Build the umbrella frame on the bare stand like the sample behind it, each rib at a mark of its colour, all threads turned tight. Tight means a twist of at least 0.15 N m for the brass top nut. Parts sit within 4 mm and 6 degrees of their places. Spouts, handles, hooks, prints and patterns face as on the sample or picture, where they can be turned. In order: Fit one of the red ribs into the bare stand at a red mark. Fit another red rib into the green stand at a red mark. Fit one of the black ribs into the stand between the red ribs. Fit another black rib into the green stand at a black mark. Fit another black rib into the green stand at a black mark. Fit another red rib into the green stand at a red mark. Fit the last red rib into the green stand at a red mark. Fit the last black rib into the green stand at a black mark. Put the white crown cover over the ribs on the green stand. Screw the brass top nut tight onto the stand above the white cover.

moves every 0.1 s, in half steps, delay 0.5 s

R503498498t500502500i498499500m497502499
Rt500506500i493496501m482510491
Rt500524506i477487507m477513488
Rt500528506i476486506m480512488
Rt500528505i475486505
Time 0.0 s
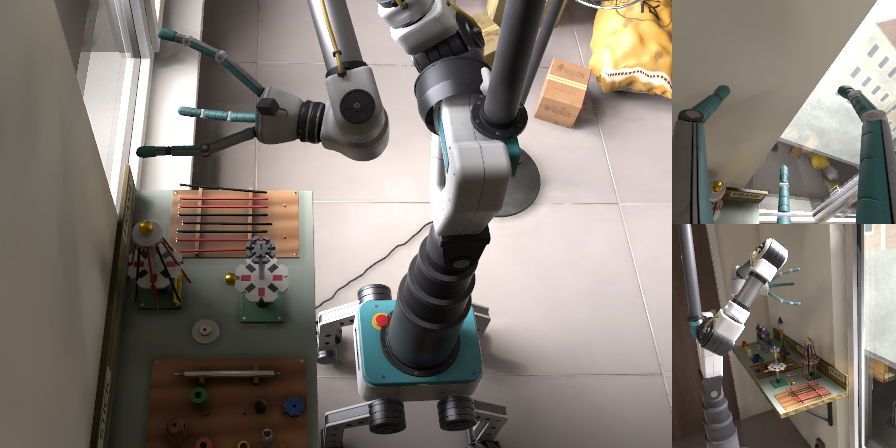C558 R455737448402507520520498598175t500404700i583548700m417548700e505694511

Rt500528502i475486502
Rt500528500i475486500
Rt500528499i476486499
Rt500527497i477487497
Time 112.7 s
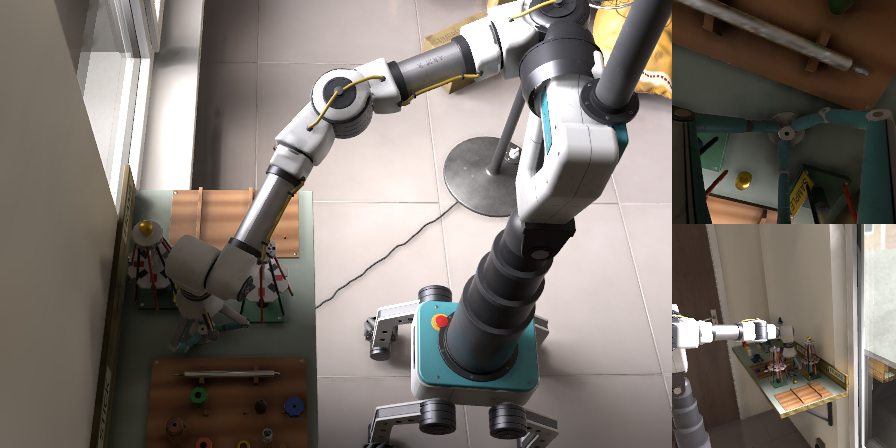C558 R462879419500600500401500514019t500488667i516509668m485509668e523775482

R503484498i493497497
R503468498t500503498
R500452496
R499440491
R498428485
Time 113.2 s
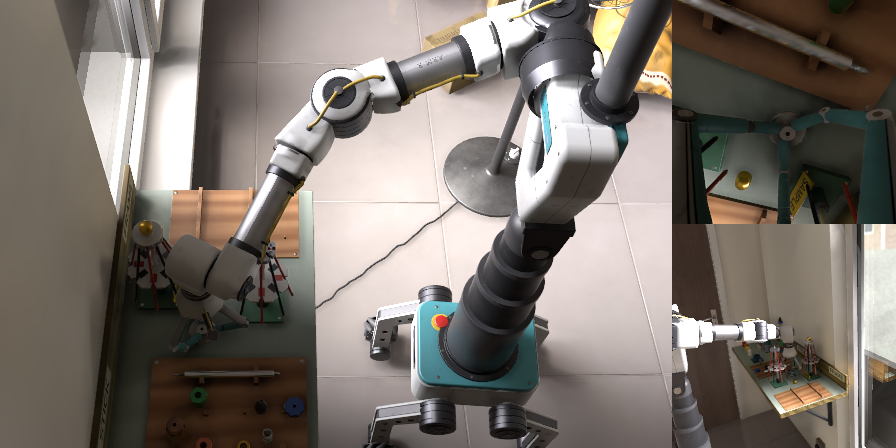C558 R462879419500600500401500514017t500489666i515508667m485508667e523775482

R498420482e494456494
R496418482e497456488
R497422483e498458485
R498430485
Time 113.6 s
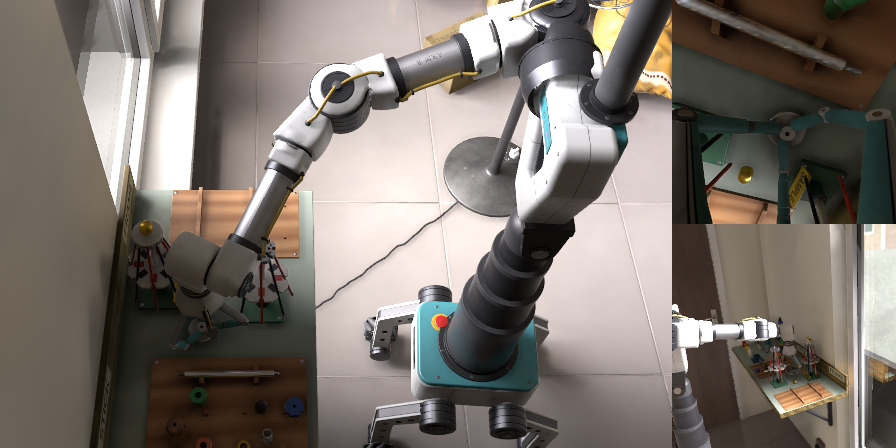C558 R462874419500600500401500514017t500490666i515508667m485508667e521771484

R506430494500492500500
R518420506500480500500
R532404522500462500500t500503499m508498496
R552384539499440498500e481422591
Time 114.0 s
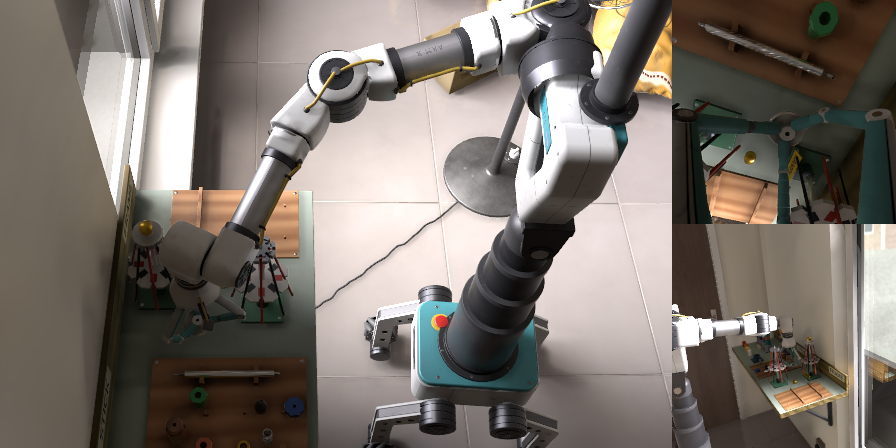C558 R461861416500600500401500514017t500490666i515508667m485508667e520764483

R566372551499424498500e485416605
R576366559499412498500e492412606
R582378560501406497500i492498496
R583398562502404499500
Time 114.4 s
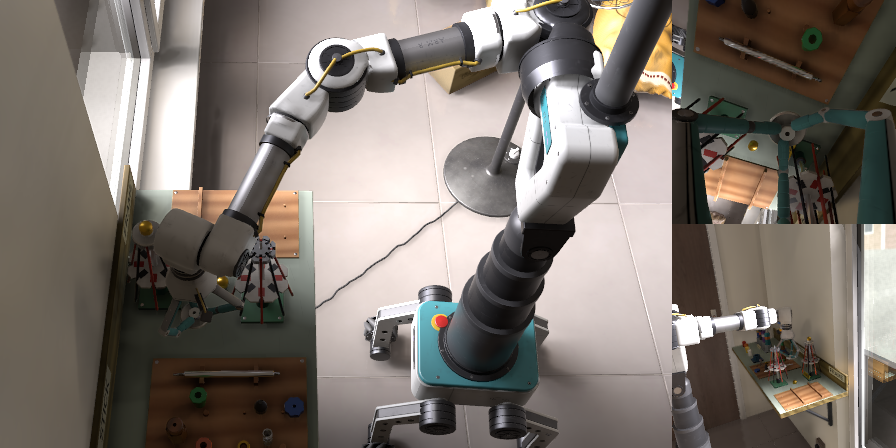C558 R462848416500600500400500507017t500490666i515508667m485508667e518756489

R581428558502408499500
R572458552502416499500
R558480542501432497500
R539494525501454497500
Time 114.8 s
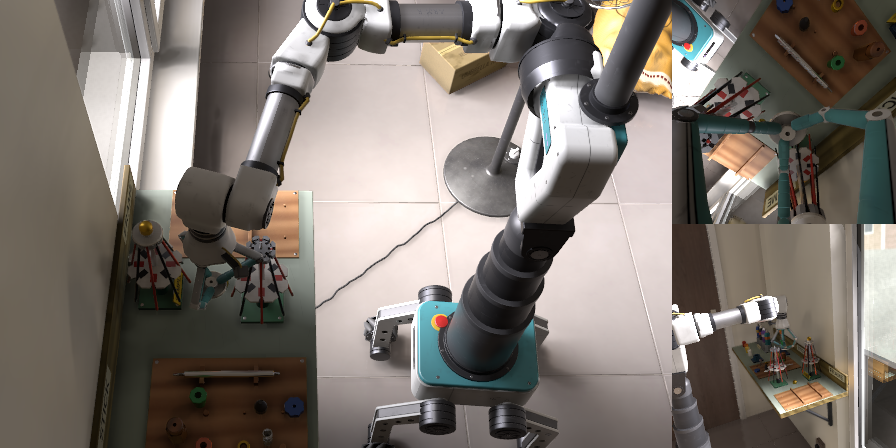C558 R472827424499600499407499463017t500490666i516508667m485508667e517741507

R522500512501474497500e502496515
R511508503e500500504
R504510500
hold
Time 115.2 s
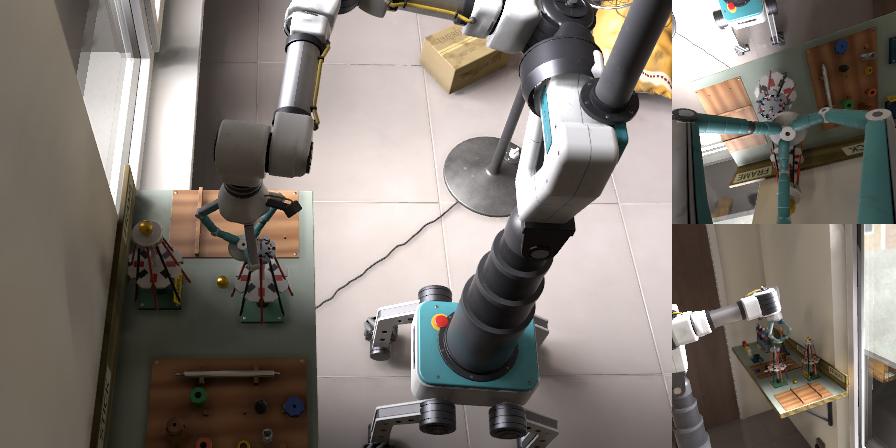C558 R485816434499600499438499421017t500490666i515509667m485508667e518737521

hold
hold
hold
R502502496
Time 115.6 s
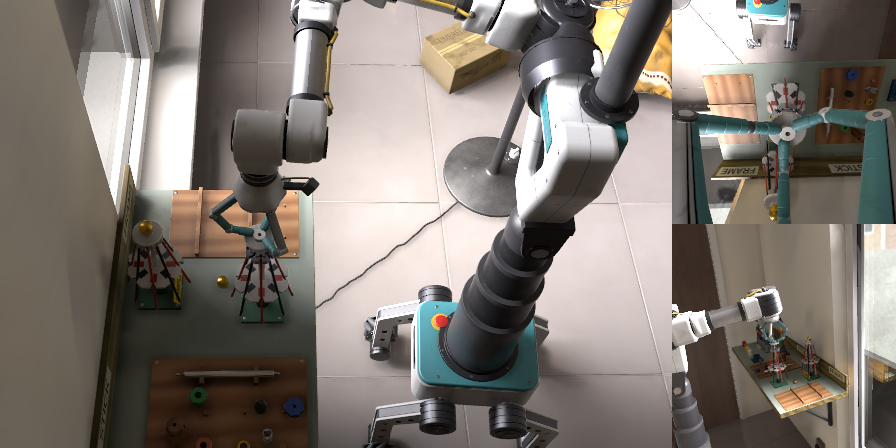C558 R489816436500600499452500412017t500490666i515509667m485508667e518736524

R502506496
R502510496t500502499
R502512496
R503512498
R503512498
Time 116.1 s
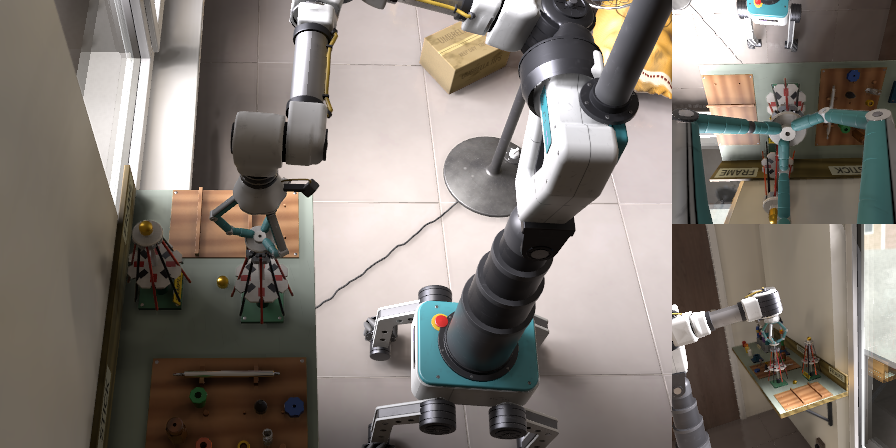C558 R489817436501600499451500413017t500490666i515509667m485508667e518737523

R502512499
R502512499
R501512497
R502512496
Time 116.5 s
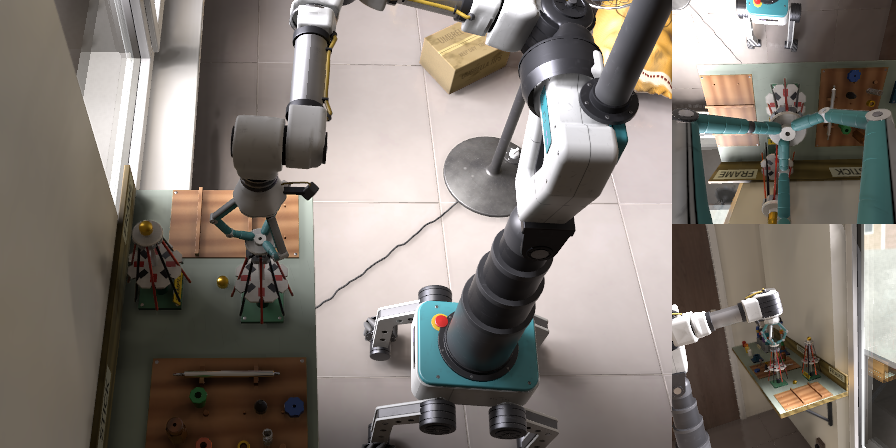C558 R489819436501600500451500413017t500490666i515509667m485508667e518738523

R502512496
R503512498t500501500i492499497
R502512499
R502510499
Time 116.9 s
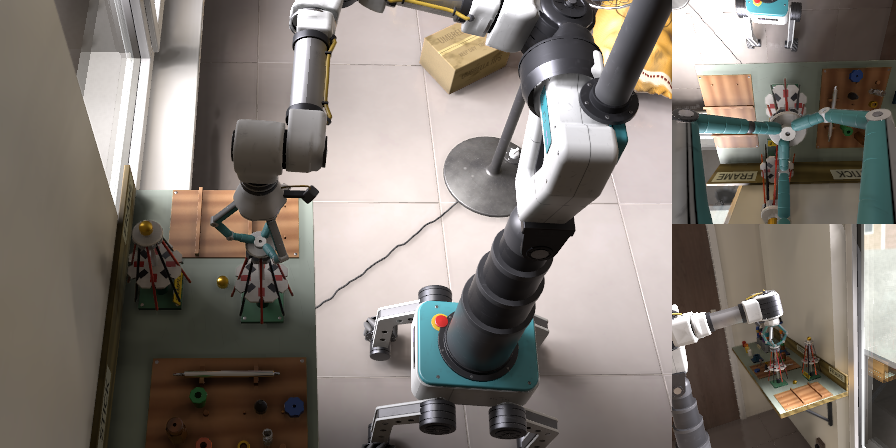C558 R489822436501600500451500413017t500490666i515509667m485508667e518739523

R502508499
hold
R502508499
hold
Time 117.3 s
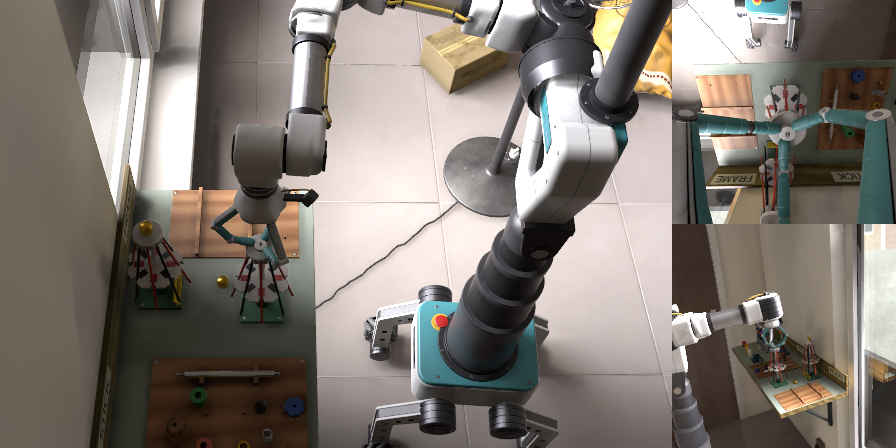C558 R489824436501600500451500413017t500490666i515509667m485508667e518741523

hold
R501498497500500500500
hold
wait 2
Rm508498496
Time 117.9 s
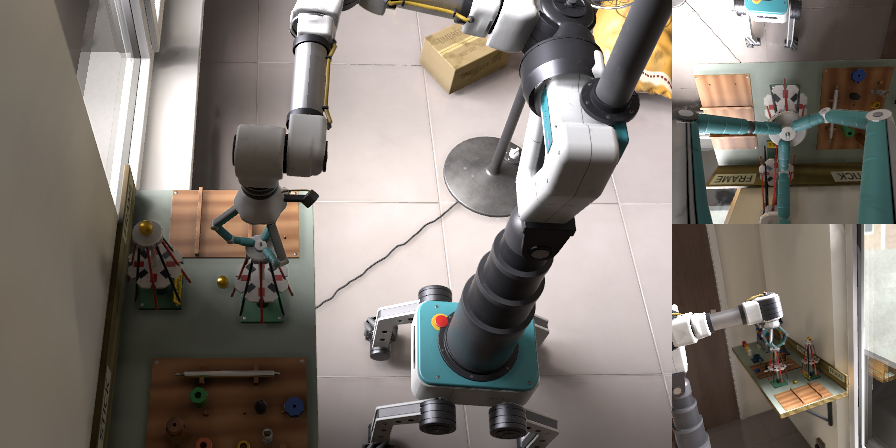C558 R489824436500600499451499413017t500490666i515509667m485508666e518741523

Rt500501500i496499498m504499498
Rt500499500i500500501m500500501
Ri501501500m499501500
Rt500498500i502501500m498501500
Rt500498500i502502500m497501500
R502500499t500496500i503502500m497502500
Rt500487501i507505500m493504500
Rt500486501i508505500m493505500
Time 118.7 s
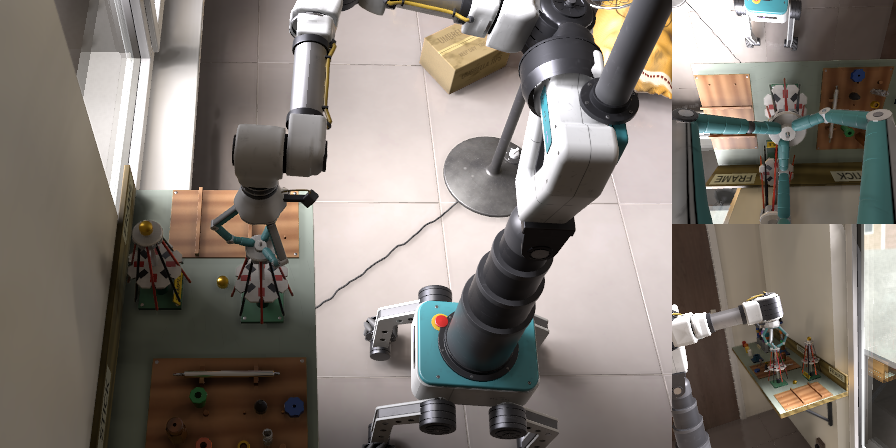C558 R489824436500600499451499413018t500489666i516509667m485508667e518741523

Rt500487502i507504501m493504501
Rt500495501i503501501m498502501
R503496498t500501501m499501501
R503492498t500504500i500499501
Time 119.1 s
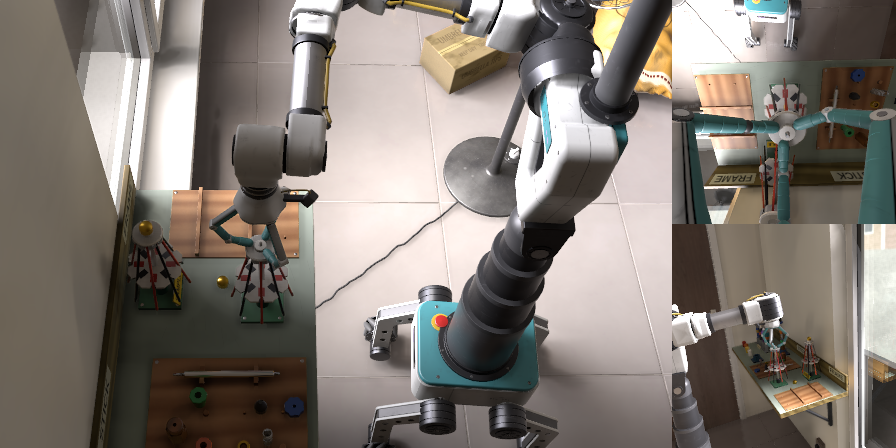C558 R489824436500600499451499413028t500484666i520512667m481511667e518741523

R503482498
R503472498i498499500m501499500
R499472498501492502500i497498500m502498500
R492482502502480503500i496498500m503498500
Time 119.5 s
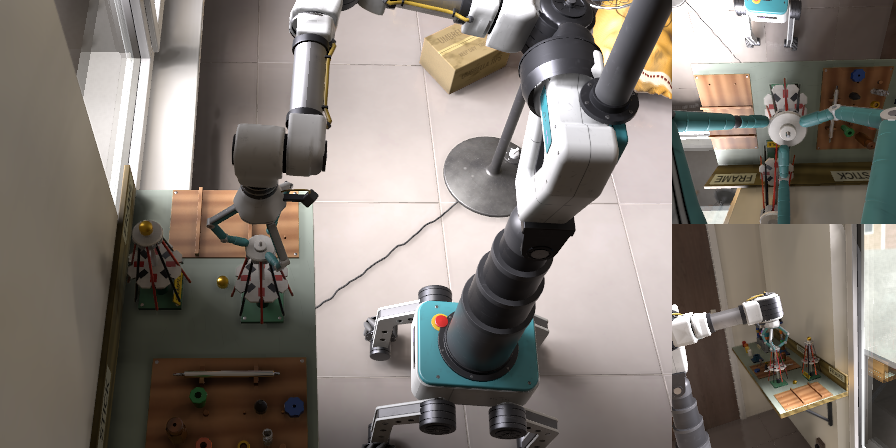C558 R489824436500600499451499413043t500472668i525515667m476514667e518741523

R483492506500462504500
R474498511500444507500
R467498515498430508500e502508518
R464498518496422509500e503508524
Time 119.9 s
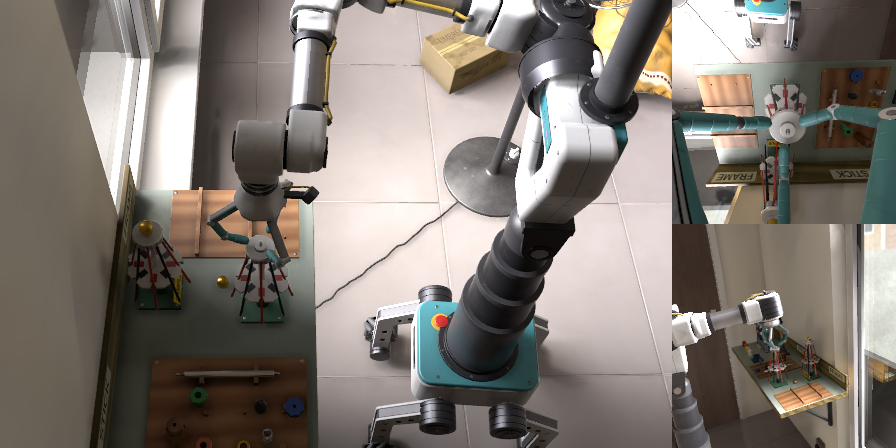C558 R489820436500600499452499412040t500475668i524514668m477513667e518739524

R459498518496418509500e504512530
R456502520495418510500e504512530
R458506519494416509500
R459512518491416508500
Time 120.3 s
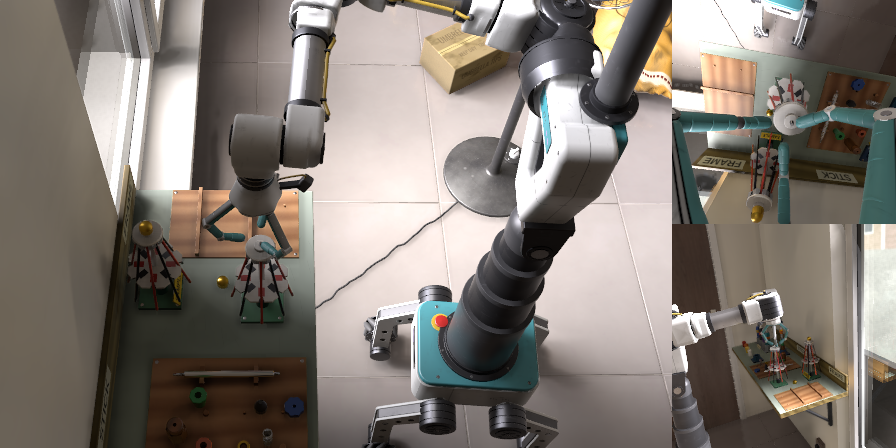C558 R485820438497600499479498402036t500475668i521512668m479512667e518740525

R461536517491418508500
R459566518491420505500
R464594515493430504500
R471610511493444504500e500568504
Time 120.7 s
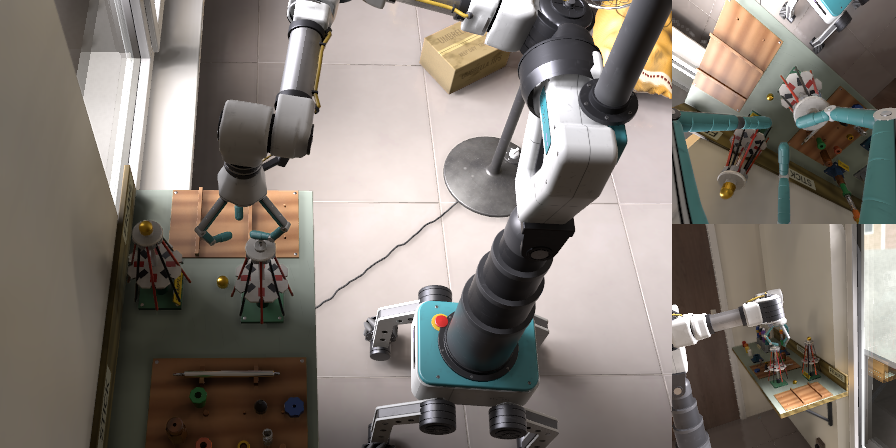C558 R477820441494600493527495404036t500475668i521512668m479512667e519741530

R483620506495464503500e502568499
R492624502497480502500e502570492
R500626500e503568489
R502626499
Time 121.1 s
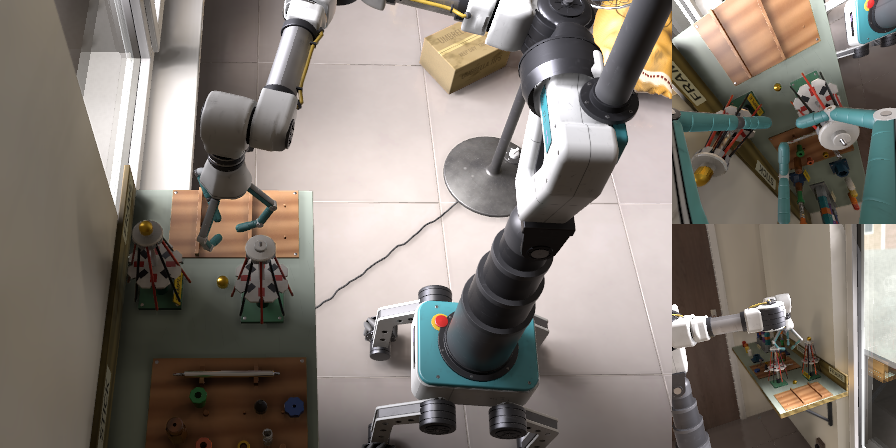C558 R471829444496599485568492427036t500475668i521512668m479512667e519750534

R503618498
R502606499
R503580498
R503552498
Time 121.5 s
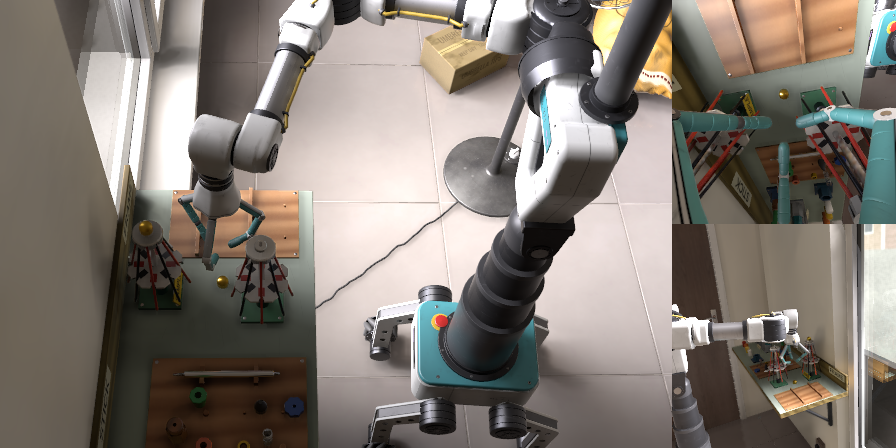C558 R468850445498598482579491439036t500475668i521512668m479512667e520762533

R501526497
hold
R502502499
hold
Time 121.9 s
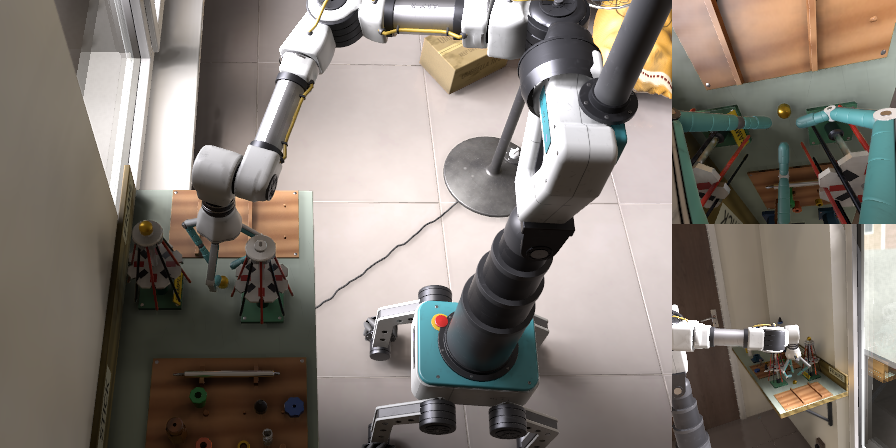C558 R468869445498598482579491439036t500475668i521512668m479512667e521772530

hold
hold
R502502499
R502506499
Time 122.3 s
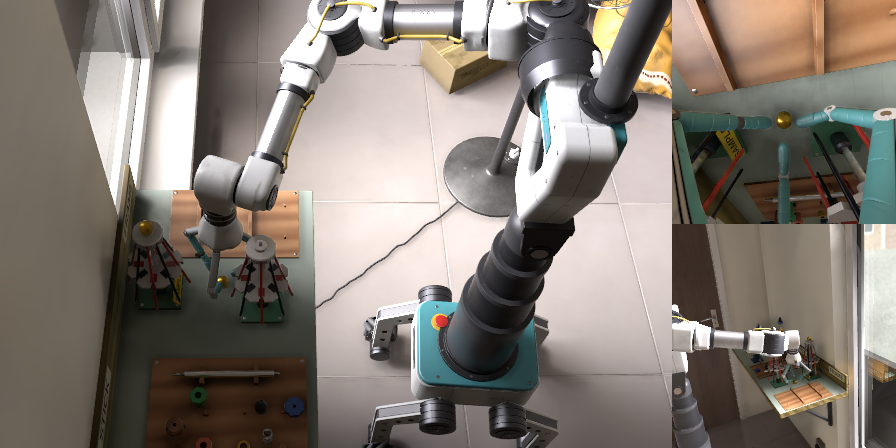C558 R468873445498598482579491439036t500475668i521512668m479512667e521774529

R502510499
R503512498
R503512498
R502512499
R501510497
R501512497
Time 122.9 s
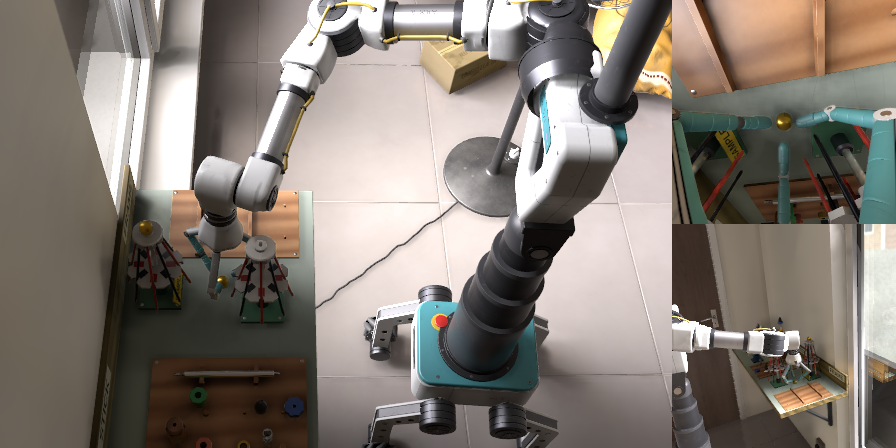C558 R468874445498598482579491439036t500475668i521512668m479512667e521775529

R503512498
R503512498
R502512499
R502512499
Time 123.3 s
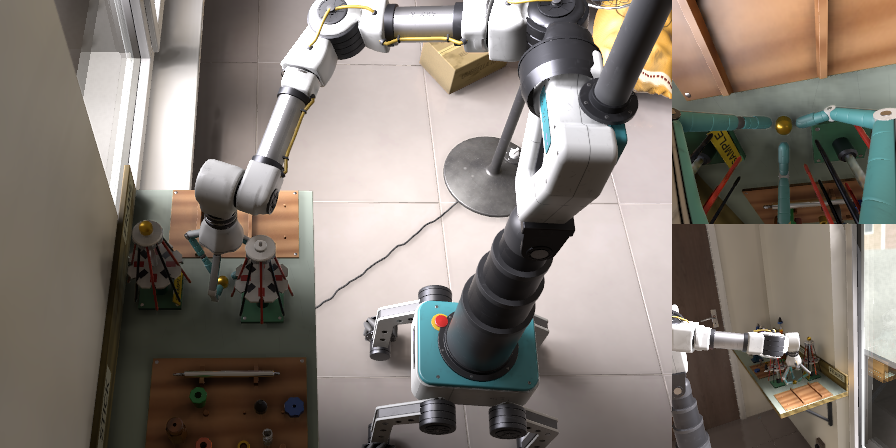C558 R468876445498598482579491439036t500475668i521512668m479512667e521776529

R502512499
R502498499
R503496498
Rt500498502i501500500
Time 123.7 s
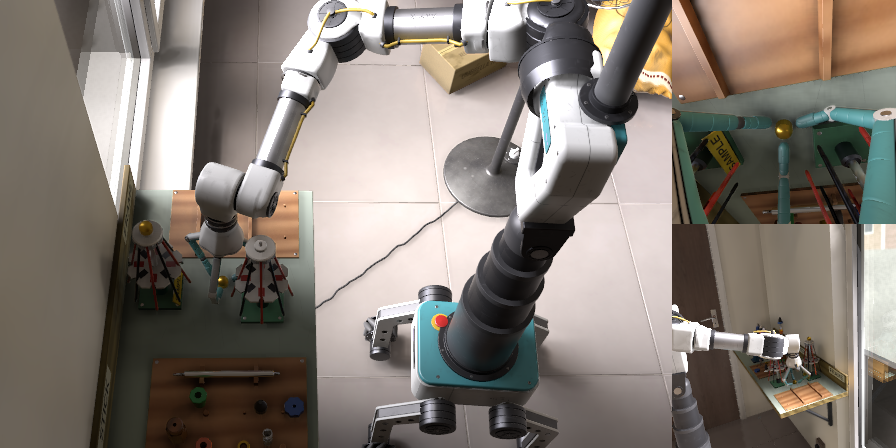C558 R468879445498598482579491439036t500475667i521512668m479512667e522778528

hold
hold
hold
Rt500502500i498499500m502499500
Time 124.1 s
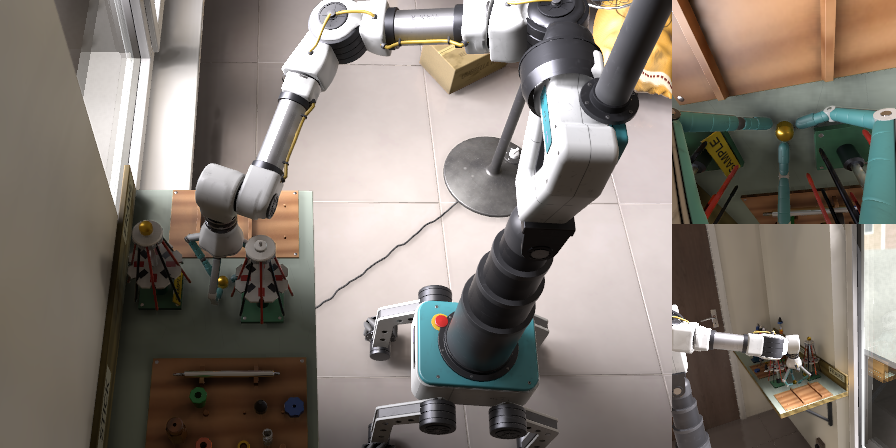C558 R468879445497598482579491439035t500476667i521512668m479512667e522778528

Rt500505500i496498500m504498500
Rm504498500
Rt500505500i496498500m504498500
Rt500505500i496498500m504498500
Rt500505500i496498500m504497500
Rt500505500i496497500m504497500
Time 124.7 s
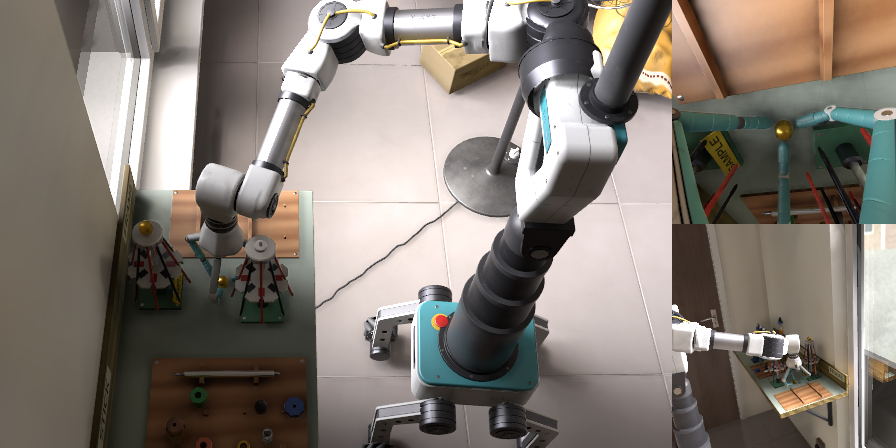C558 R468879445497598482579491439034t500476668i520512667m480512667e522778528

Rt500501499i499499499m501499499
Rt500504497i495497497m505497497
Rt500507495i492495494m508495494
Rt500508495i491494494m510495494
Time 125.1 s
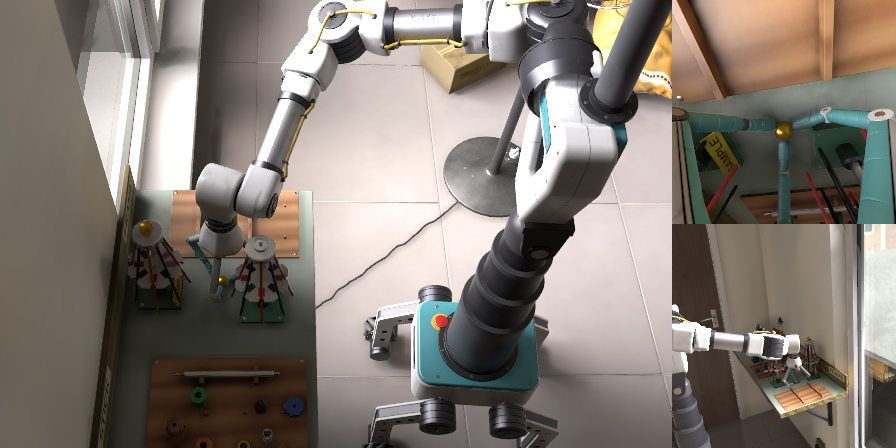C558 R468879445498598482579491439022t500483667i515509667m485509667e522778528

Rt500507496i491495495m509495495
hold
Rt500504499i494496497m505497498
hold
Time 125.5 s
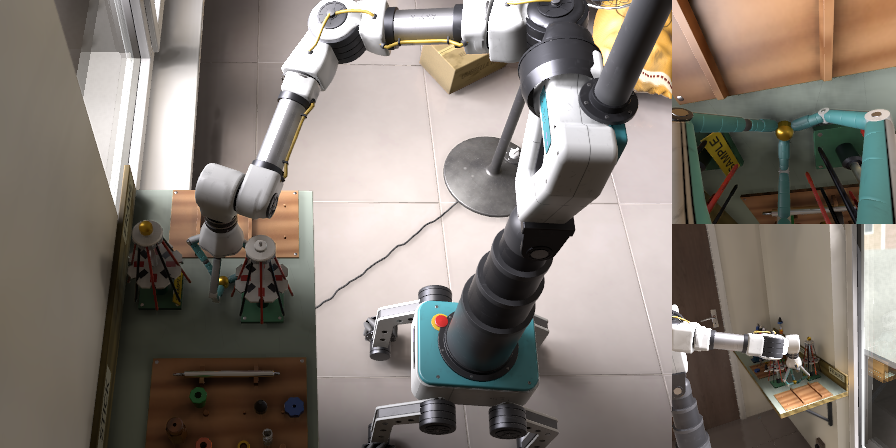C558 R468879445498598482579491439019t500485667i514509667m486508667e522778528

hold
R502482499
R502466499
R497442502
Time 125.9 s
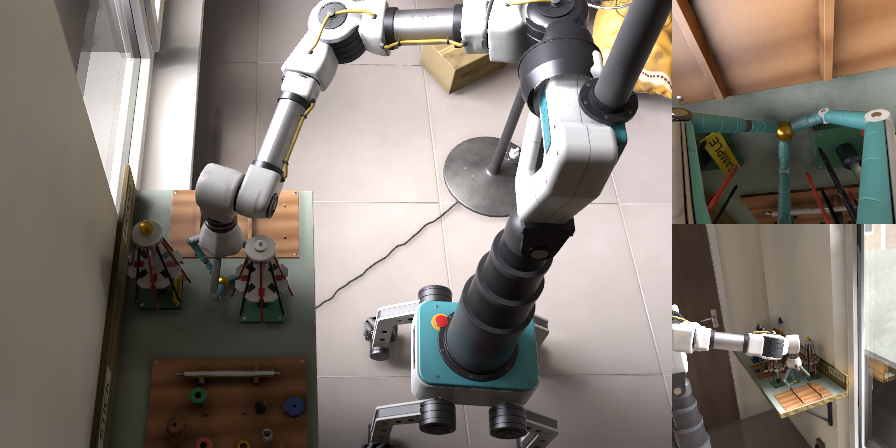C558 R468879445498598482579491439018t500486666i514509667m486508666e522778528

R494430506
R491424508
R494424509
R498418504t500506497i492495495m507496497e494454513
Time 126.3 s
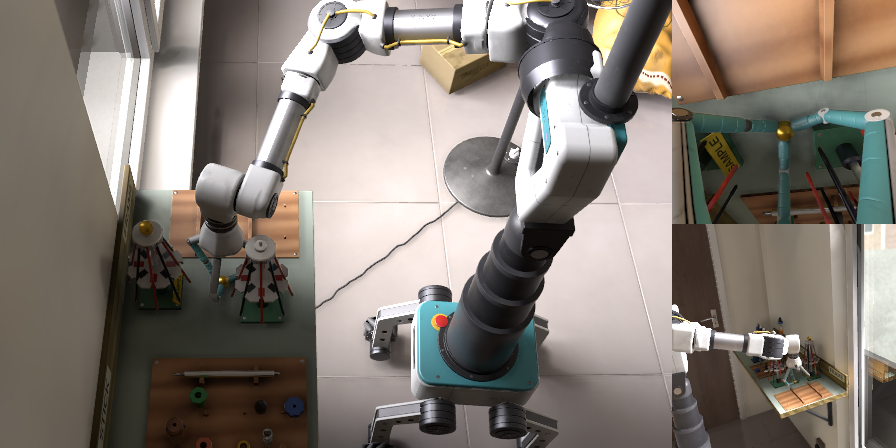C558 R468878445498598482579491439019t500485667i514509667m486508666e521777529

R498406501i491495495m508496497e493446511
R500390500t500507496
R503376498m508496496
R510366494t500506497i491494494
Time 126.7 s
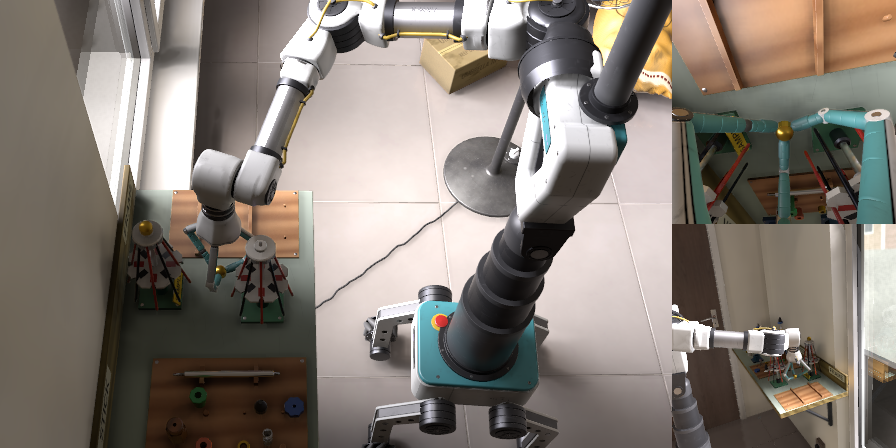C558 R467867446497598482579491439019t500485667i514509667m486508666e521771532

R520362487m508495495e498430508
R539366476e499426503
R559376466
R575400458
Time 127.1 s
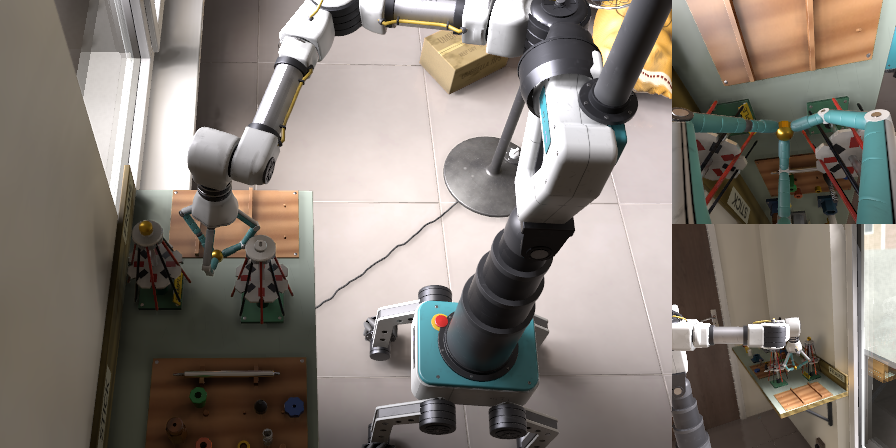C558 R466851447497598482579491439018t500486666i514509667m487508667e520761535

R583430456
R579460456503500498500
R569482460
R551492469503500498500
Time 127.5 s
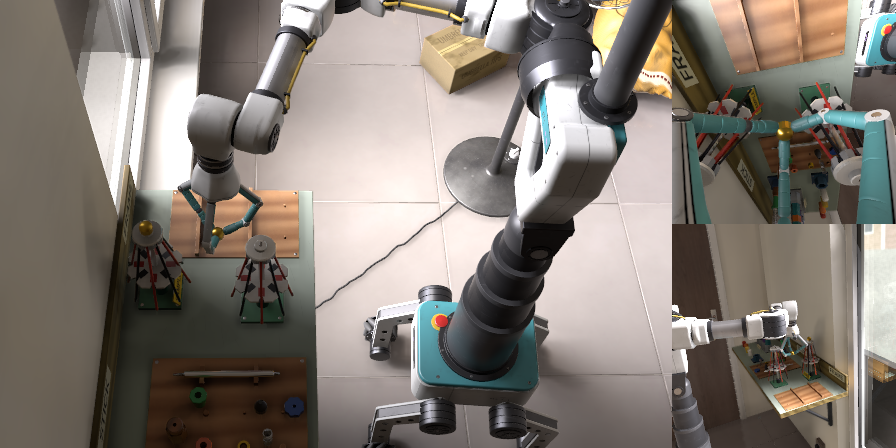C558 R470828444497598482579491439018t500486666i514509667m487508667e520749536

R534498479504498500500t500504499i492495495m507496495
R517504490t500502500i494496496m506497496
R507510496502500499500
Rt500503499
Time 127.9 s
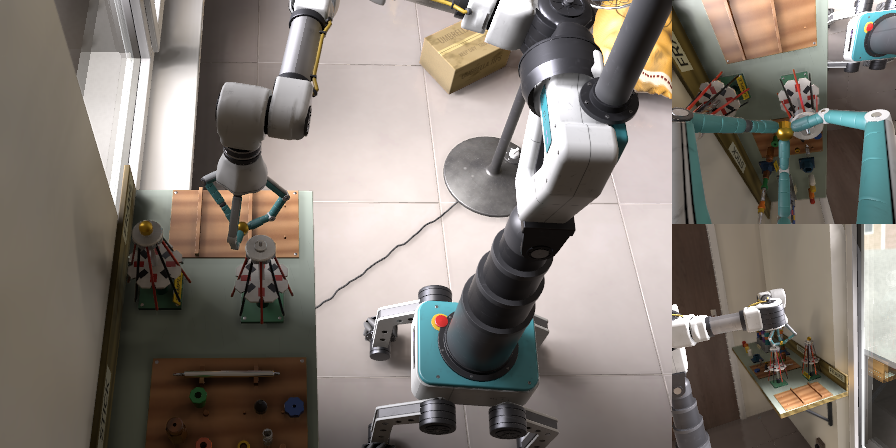C558 R483817437497599483579492439018t500486666i514509667m487508667e520744534

hold
hold
hold
R502500496
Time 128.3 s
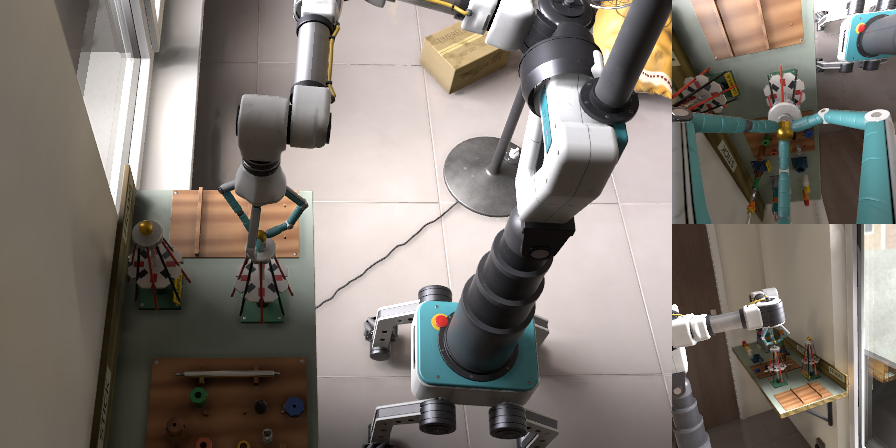C558 R489817434498599485579493439018t500485667i514509667m487508667e519744532

R504504495
R503508493
R504512495
R502512496
R502514499
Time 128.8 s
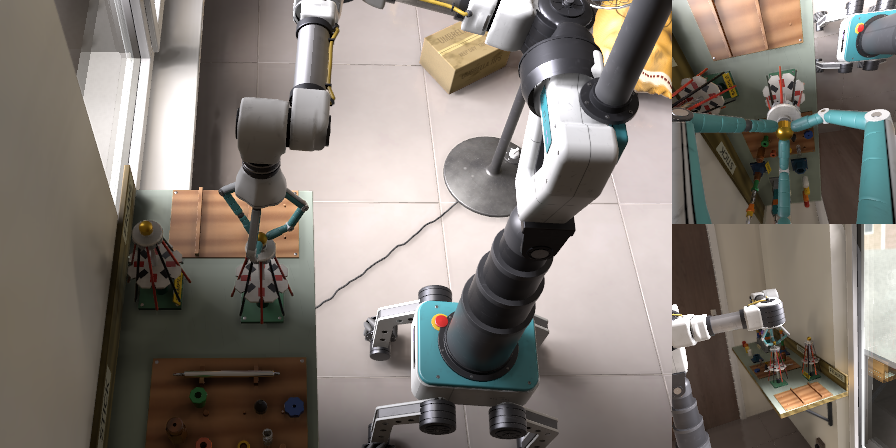C558 R489818434498599485579492439018t500485667i514509667m487508667e519744532

R502514499t500506497i493496496e499504498
R501498497i492495496m507497499e500500500
Rt500507496i491495496
hold
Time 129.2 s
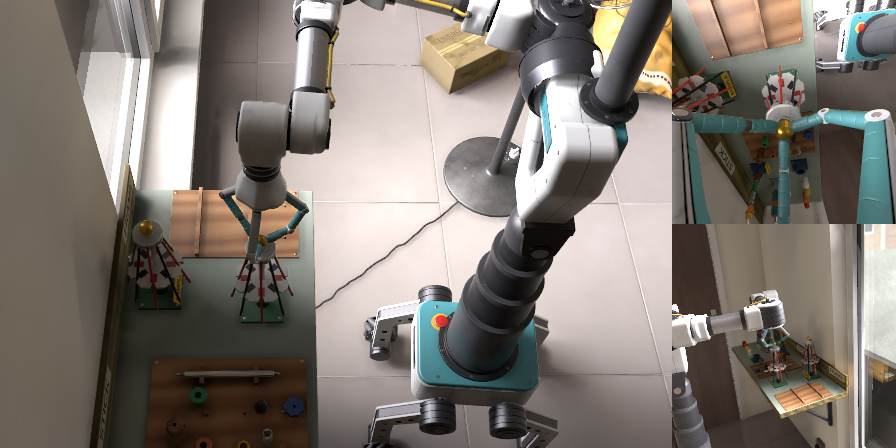C558 R489820434498599485579492439019t500484667i514508666m487508666e519746532

hold
R503498498
hold
R503498498501502502500
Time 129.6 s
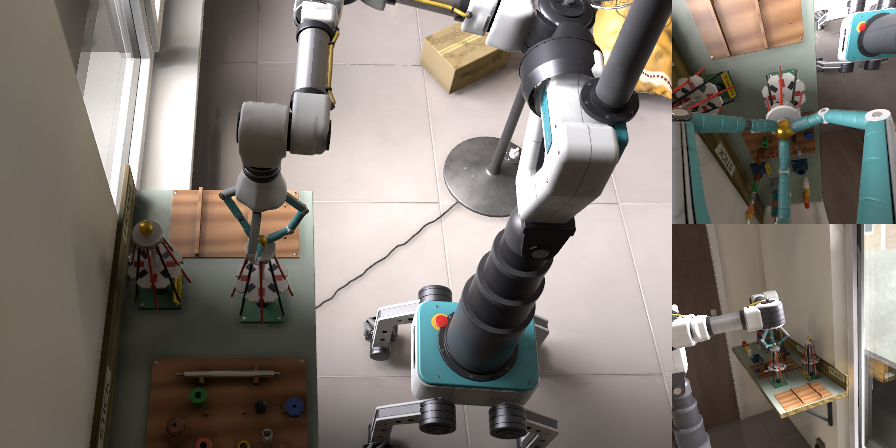C558 R489820434498599485579492439019t500485667i515508667m487508665e519745532

R502498496503522501500t500507496i490495494
R502498496503548501500
R502498496502582499500m506496499
R502498499500608500500i490495494
R502498499500624500500t500508495e498486485
R502500499500632500500
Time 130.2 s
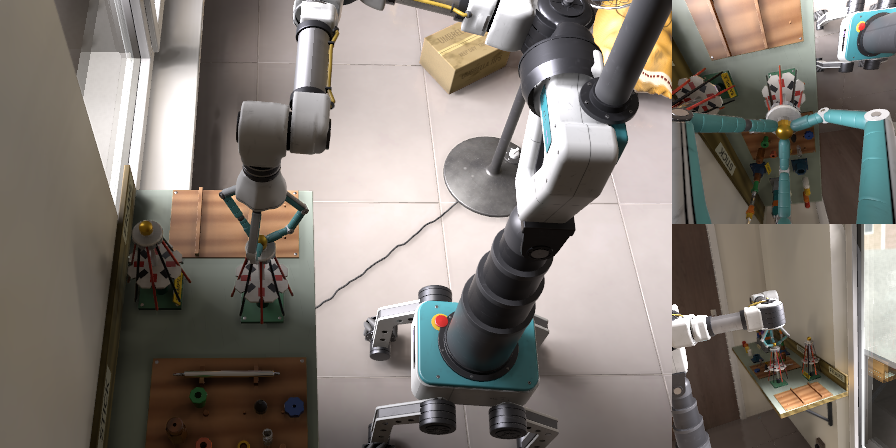C558 R489820434497599485577492437018t500485667i515508667m487508665e519745532

R502500499502634499500
R502500499502634499500
R502500499502634499500e494488459
R502500499500636500500
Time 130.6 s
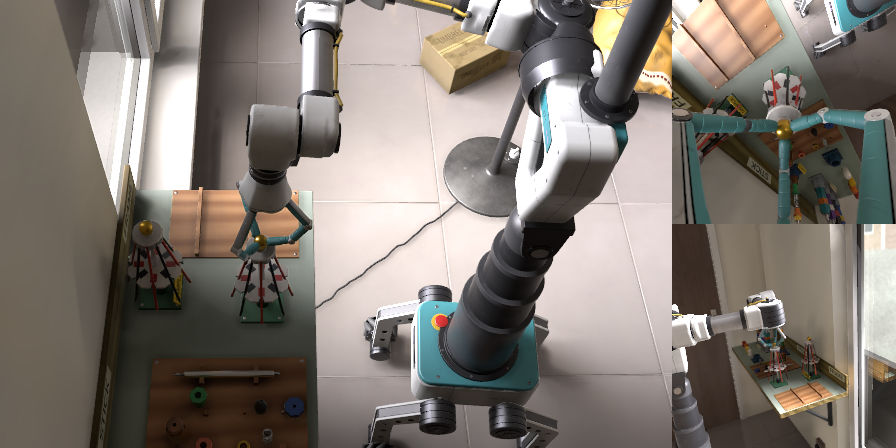C558 R488820434490599488532492406018t500485667i514508667m487508665e519744531

R502500499500636500500
R502500499500636500500
R502500499502634499500e496496460
R502500499502634499500i490494493m505497500
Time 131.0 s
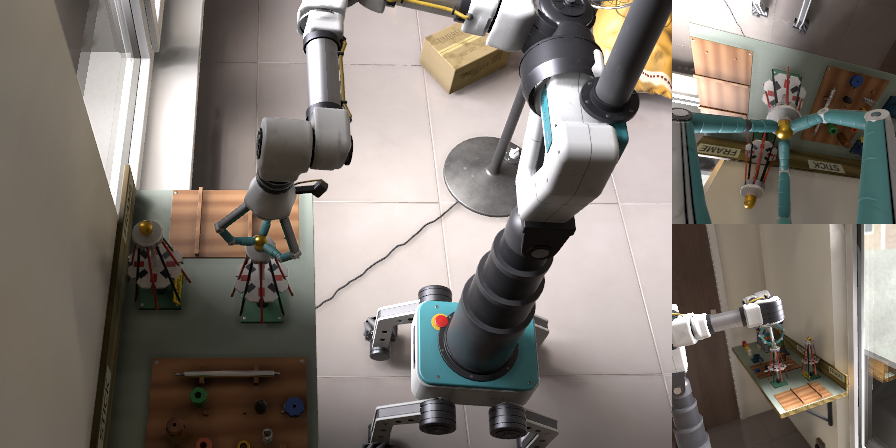C558 R488820435486599499456493411018t500485667i514508667m487508665e518742525

R502500499500634500500
R502500499500634500500
R503500501500636500500e499498484
R504500500500632500500
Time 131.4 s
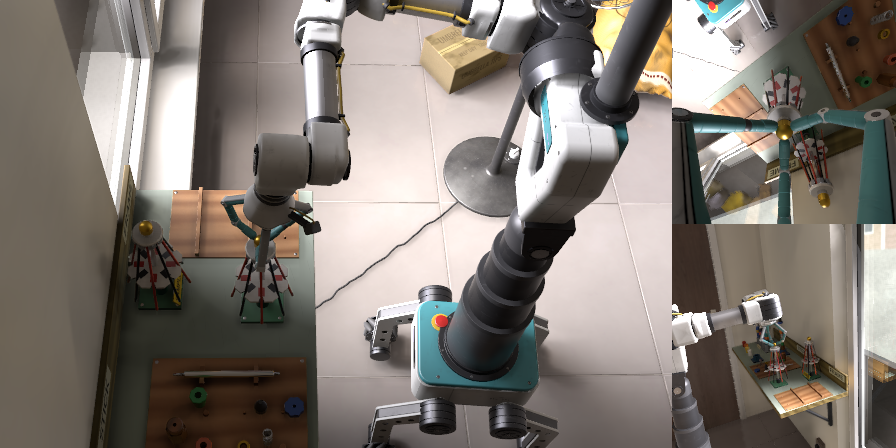C558 R488820436489599510405493469018t500485667i514508667m487508665e517741518

R503498498500616500500
R503498498498594501500
R503500498498562501500
hold
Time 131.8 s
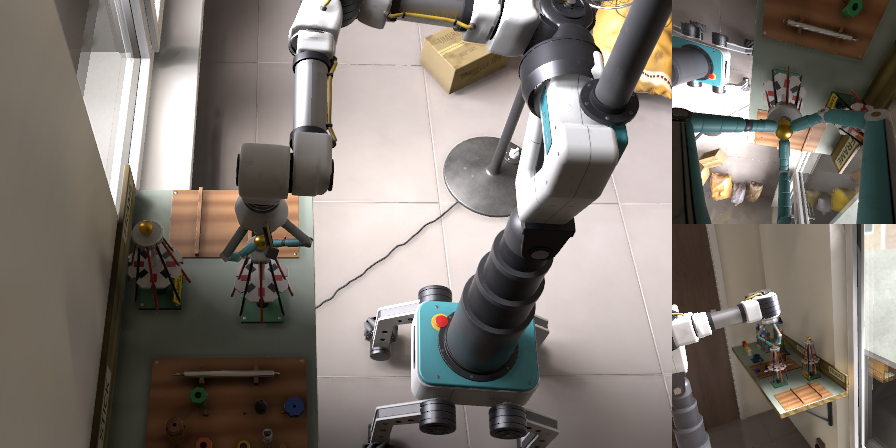C558 R489820436500599515411493546018t500485667i514508666m487508665e517741513

hold
Rm504497501
hold
hold
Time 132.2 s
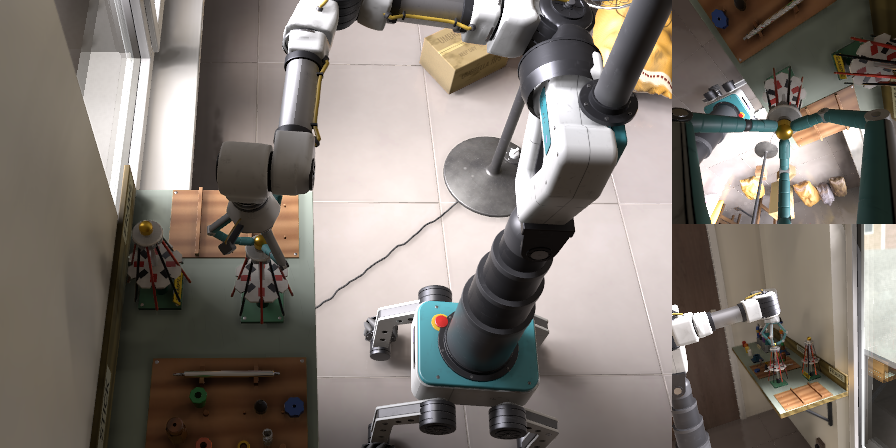C558 R490820436508599513452493587018t500485667i514508667m487508665e517741512

R500498507497500502500t500505497i494497497m503498501
R497496514493500504500t500501500i499500500m501500500
R491494520491500505500t500499500i501501500m499501500
R488494522490498506500t500500499i502502500m498502500
R484496517490492506500t500501498m497502500
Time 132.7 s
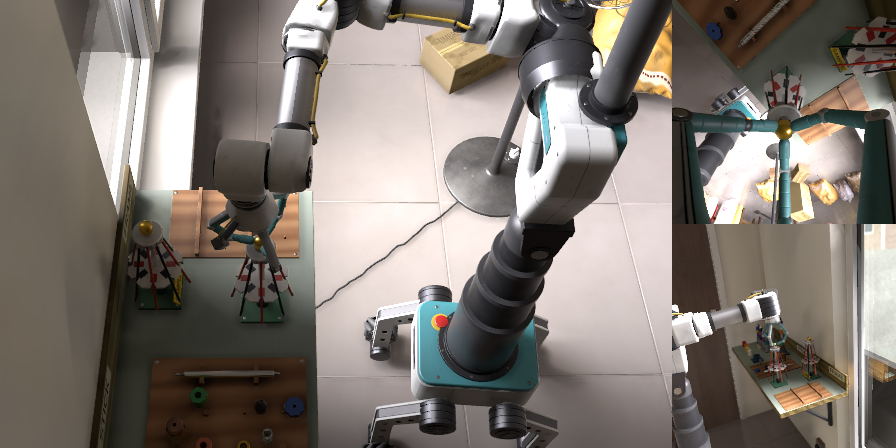C558 R490820436508599512456493590018t500485667i514508667m487508665e517741513

R480500510490484506500t500503497i503502500m497502500
R471502506491472505500t500499497i507504500m493504501
R464502506491462505500t500496497i509505501m491505502
R462502511489456505500t500497497m492504502
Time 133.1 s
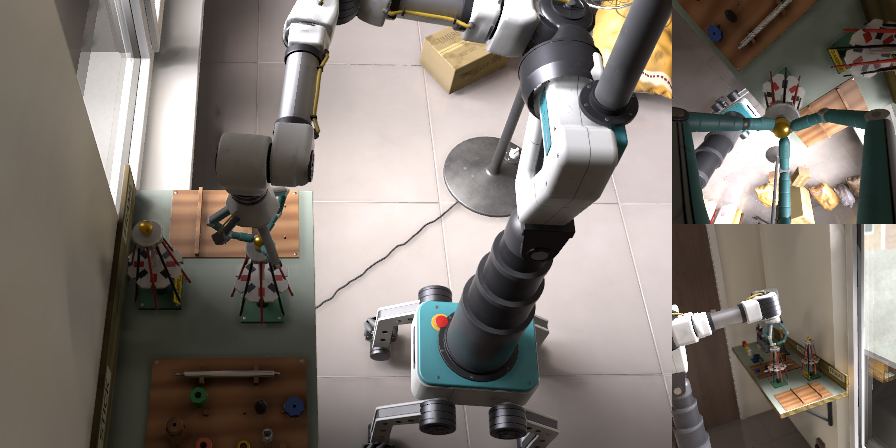C558 R489819437506599508456495590024t500478670i515508667m487508665e517741517

R467500515489454505500t500500497m495502501e503510528
R479500523492452502500i501501500e504506530
R492500526497452502500
R510498524498450501500
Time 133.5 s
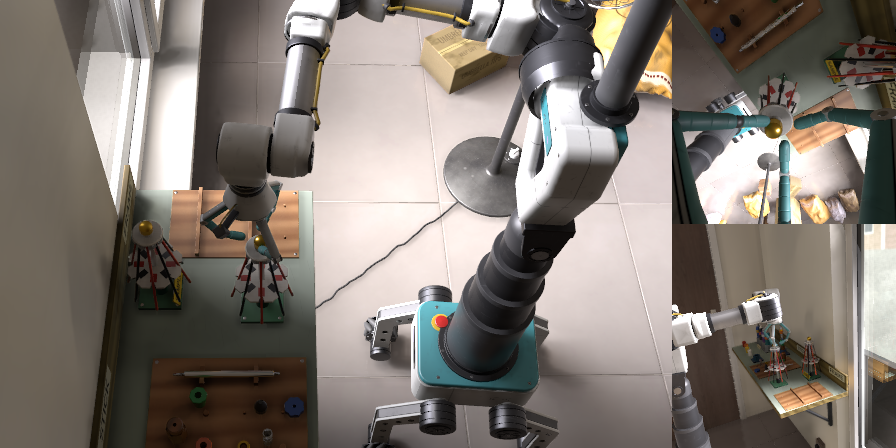C558 R485820437503600504444498583040t500470669i522512667m480512666e517742520

R525498522500448500500
R537494507498446501500
R536498490498448501500t500493504
R527500472499450503500t500492504
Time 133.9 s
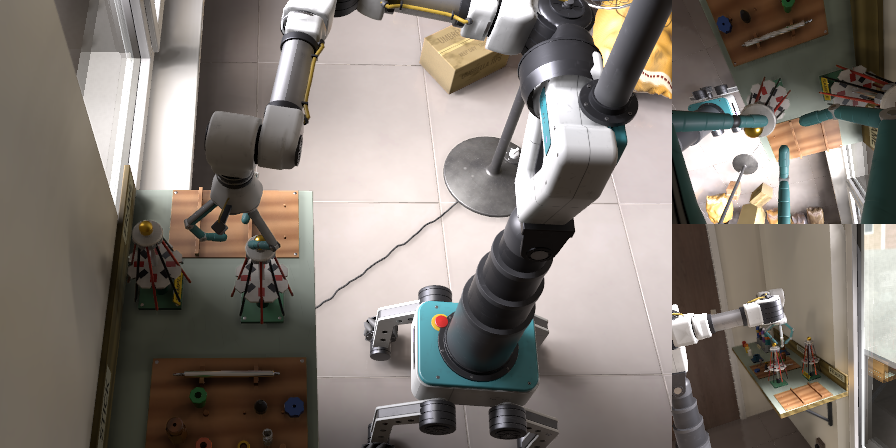C558 R479820439500600499425501566045t500471666i525514668m475514667e517744524

R516500462501452502500t500495503
R508498455501452502500t500497502
R500498453500452500500e495500461
R490498457500452500500t500499501
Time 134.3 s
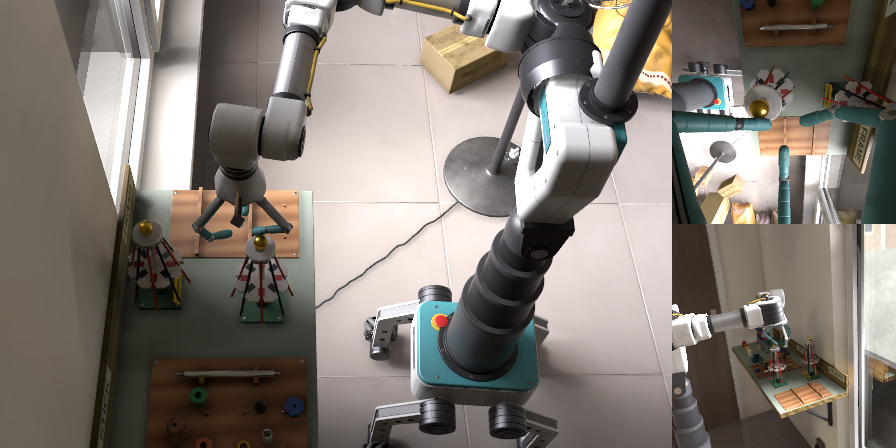C558 R483820442501600499409501542044t500472665i525515668m475514667e518744527

R483498461500452500500
R478498471501452502500t500501499
R474498481501452502500t500502498
R474498492500454500500t500503498
